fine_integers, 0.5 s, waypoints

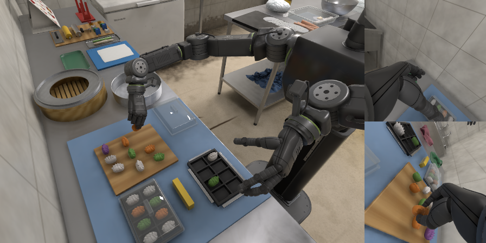R 599 -355 96, 36 -4 -93, 20 98 3, 7, tips 13 25 104, 14 52 105, 6 37 58, -8 35 51, -18 33 46. L 545 59 315, 65 -59 -48, -61 -78 14, 81, tips 13 10 103, 18 -89 104, 3 -90 105, -11 -90 102, -24 -88 86. Camera 772 181 671, -40 -57 -72, -82 57 0
59908,-35519,9602,2801,27601,-125,654,1318,2508,10394,1351,5171,10484,552,3672,5770,-817,3478,5147,-1793,3322,4621,54471,5868,31522,22767,-6736,12746,8060,1267,1031,10331,1772,-8901,10426,334,-8950,10526,-1053,-9012,10209,-2362,-8791,8572

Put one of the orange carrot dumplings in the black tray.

58198,-31224,10288,2808,27616,-87,0,1307,2804,10327,1386,4890,10408,542,3660,5828,-823,3491,5135,-1772,3319,4605,54506,5845,31502,22760,-6736,12754,8060,1267,1031,10331,1772,-8901,10426,334,-8950,10526,-1053,-9012,10209,-2362,-8791,8572
